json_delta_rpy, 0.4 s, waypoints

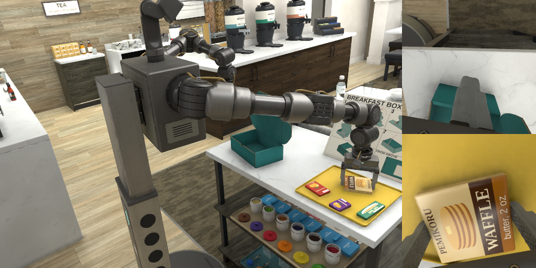R 639 -417 17, 0 0 -100, -63 77 1, 95. L 491 256 172, 0 0 -100, 100 -6 0, 0. Base. Camera -284 -1033 719, 38 83 -41, 88 -46 -10

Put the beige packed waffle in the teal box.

{"right": {"position": {"x": -0.4, "y": 2.2, "z": 13.8}, "grip": 0.83}, "left": {"grip": 0.02}}
